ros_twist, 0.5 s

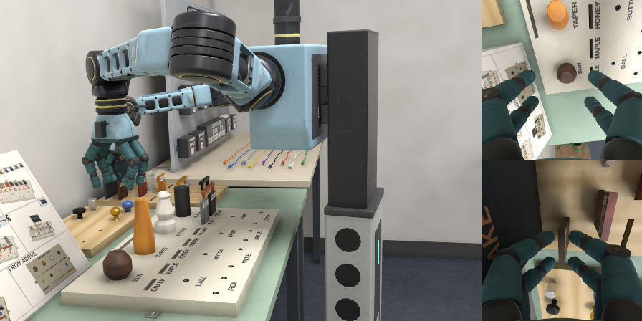R 639 -121 892, 16 2 -99, -97 -16 -16, 15, tips 19 -16 131, 19 16 131, -19 16 131, -19 -16 131. L 303 362 1013, 0 0 -100, -100 0 0, 60, tips 18 38 131, 19 -38 131, -19 -38 131, -19 38 131. Base. Camera -294 1181 1238, 37 -91 -19, -93 -37 -4

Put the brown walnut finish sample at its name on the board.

right_twist: {linear: {x: 0.001, y: 0.000, z: -0.023}, angular: {x: 0.00, y: 0.00, z: 0.00}}
right_gripper: {position: 0.016}
right_thumb: {thumb_x: 0.000, thumb_y: 0.000, thumb_z: 0.000}
right_index: {index_x: 0.000, index_y: 0.000, index_z: 0.000}
right_middle: {middle_x: 0.000, middle_y: 0.000, middle_z: 0.000}
right_ring: {ring_x: 0.000, ring_y: 0.000, ring_z: 0.000}
left_twist: {linear: {x: 0.000, y: 0.000, z: 0.000}, angular: {x: 0.00, y: 0.00, z: 0.00}}
left_gripper: {position: 0.060}
left_thumb: {thumb_x: 0.000, thumb_y: 0.000, thumb_z: 0.000}
left_index: {index_x: 0.000, index_y: 0.000, index_z: 0.000}
left_middle: {middle_x: 0.000, middle_y: 0.000, middle_z: 0.000}
left_ring: {ring_x: 0.000, ring_y: 0.000, ring_z: 0.000}
cmd_vel: {linear: {x: 0.000, y: 0.000}, angular: {z: 0.000}}
